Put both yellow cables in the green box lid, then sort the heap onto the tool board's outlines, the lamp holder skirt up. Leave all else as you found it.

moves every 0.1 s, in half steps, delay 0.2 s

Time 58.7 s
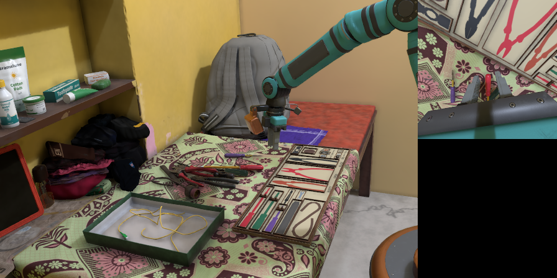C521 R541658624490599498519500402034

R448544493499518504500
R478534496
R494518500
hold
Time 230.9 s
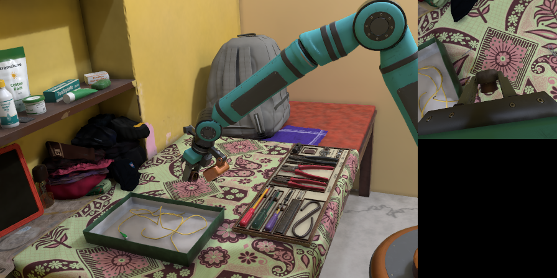C521 R470658580464588530564500577044

R632492579458556487500
R641496583454560488500
R642496585451562488500
R643498584450560489500
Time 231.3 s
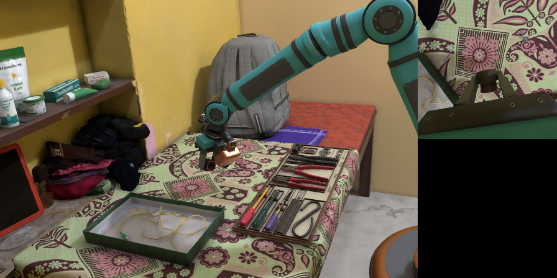C521 R491655592477596518584510554044

R641496584448560491500
R641496584446560496500
R640496583447560497500
R639498583445558500500
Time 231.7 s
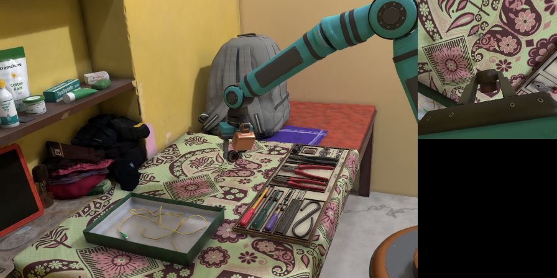C521 R511655604484599499596516523044

R638498580444558501500
R637498581444556506500
R635496580443556508500
R633496581443554512500
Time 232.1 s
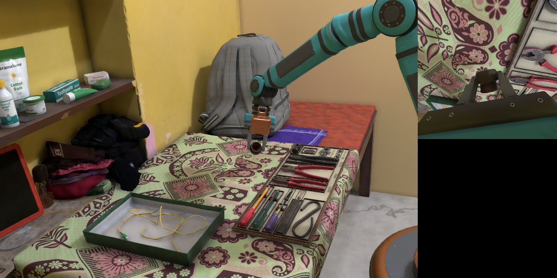C521 R536655620478593471597517480044

R633498579444554515500
R634498579445554518500
R635498579444554522500
R633498579445552525500
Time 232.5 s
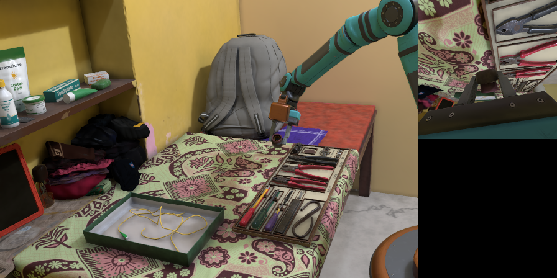C521 R555655631462580454586513451044

R630500577446550529500
R617512569453542529500
R596526558464534526500
R563544537478522518500
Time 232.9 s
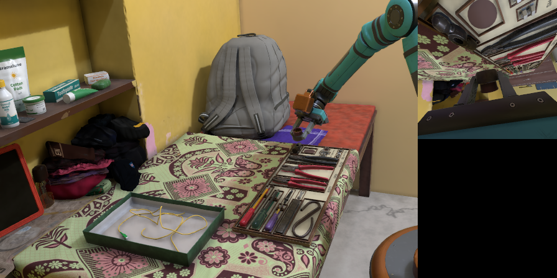C521 R579656646434554448564503423044

R532552517
R512554504
R503548499
R500538500500500500500
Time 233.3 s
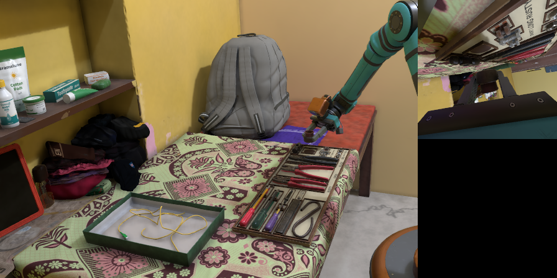C521 R586663651425543450556500417044

R500528500
R501522498
R501518498
R501512498
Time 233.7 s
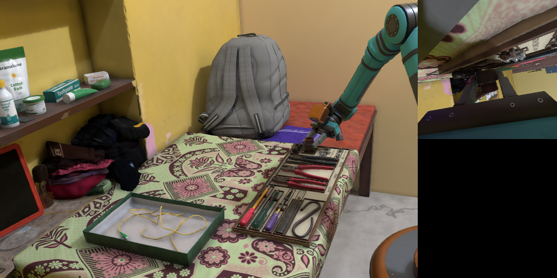C521 R586670651425543450556499417044

hold
hold
hold
R501496498500500500510
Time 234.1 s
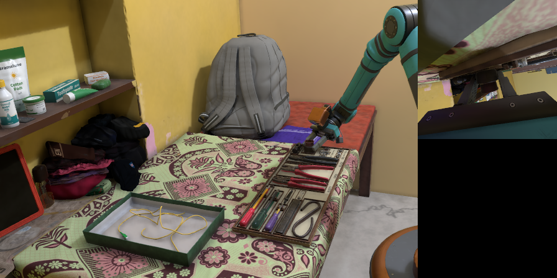C521 R586671651425543450556499417044

R503496499500500500506
R503494499
R509476504
R514452507
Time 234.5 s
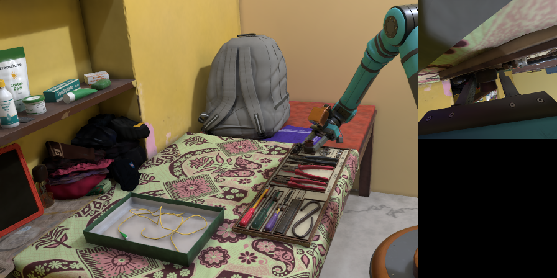C521 R586671651425543450556499417050

R522416507506500492500
R526392501512500482504
R518390481526500462500
R508402460537500445506
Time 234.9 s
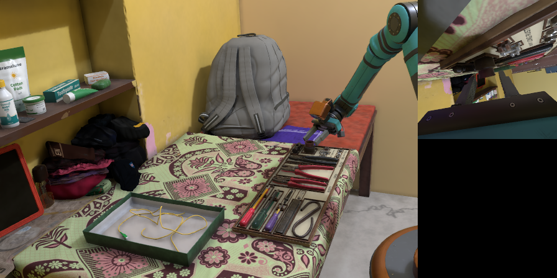C521 R589661652427547450556499417051

R496416445545502434500
R494422441550502430503
R494424441551500428500
R496422440549500429500
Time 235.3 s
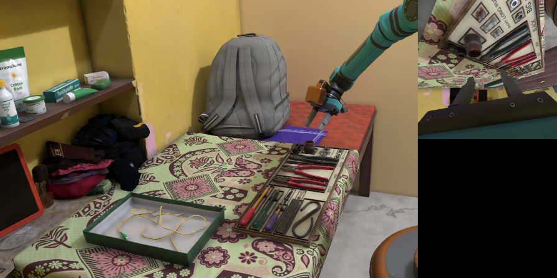C521 R589646644448578465555499416060

R499424444547500433500
R500428450542500439503
R499440461535500451500
R500454471527500463500
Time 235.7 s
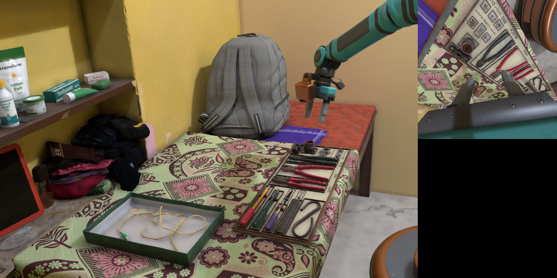C521 R589636636479597486555499416063

R501472484
R503484492507500490500
hold
hold
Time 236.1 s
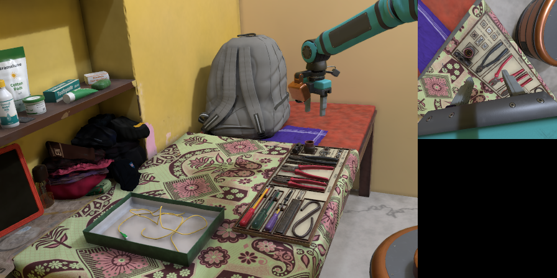C521 R588629632499600500555501416063

R502498497500500500500
hold
hold
hold
hold
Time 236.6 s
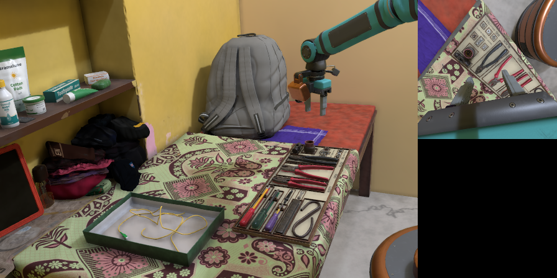C521 R589629631500600500555500416063

hold
hold
hold
hold
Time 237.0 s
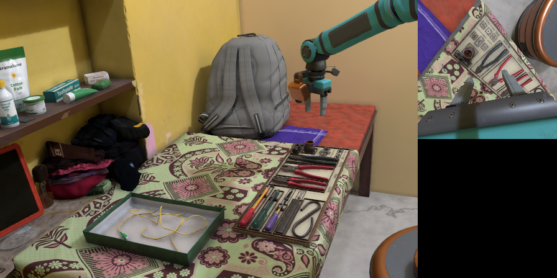C521 R589629631500600500555500416063

hold
hold
hold
hold
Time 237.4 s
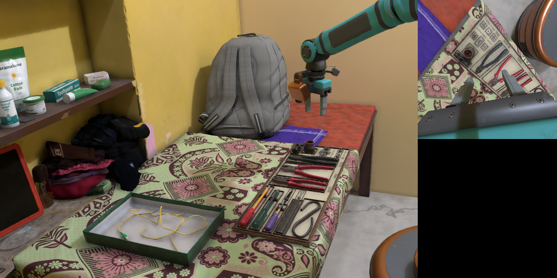C521 R589629631500600500555500416063

done
